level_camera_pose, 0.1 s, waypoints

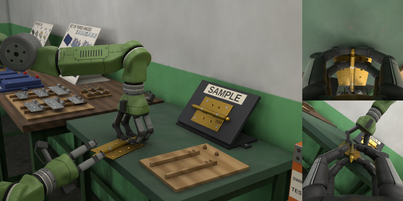R -153 398 878, 59 -10 80, 61 -59 -52, 16, tips 18 -16 147, 18 16 147, -18 16 146, -18 -16 147. L -55 415 987, -3 100 -3, 75 1 -66, 6, tips 19 11 130, 18 -11 130, -18 -11 130, -18 12 130. Base. Camera 415, 0 28 96, 100 0 0
R462599469559490580561441448016t500500500i500500500m500500500r500500500 L486604497497600497575501434006t500500500i500500500m500500500r500500500 B500500500

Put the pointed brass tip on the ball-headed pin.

R460600470556493582534411469016m500499500r500502500 L486604497498600497575500434000t500488492i500520485m500520486r500479485
